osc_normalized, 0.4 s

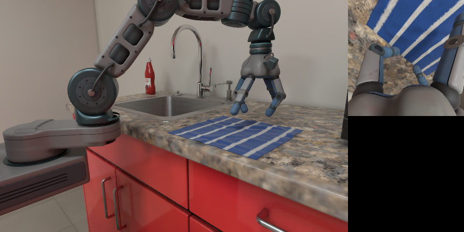R 575 -347 953, 0 0 -100, 0 100 0, 56, tips 0 -34 157, 124 0 138, 0 41 158, -124 0 138. Camera -50 -664 1096, 65 72 -23, 74 -68 -3

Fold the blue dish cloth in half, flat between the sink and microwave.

[0.000, 0.000, 0.000, 0.000, 0.000, 0.000, 0.49, 0.000, -0.004, 0.000, -0.003, 0.000, 0.003, 0.000, -0.036, 0.000, 0.001, 0.000, 0.001]
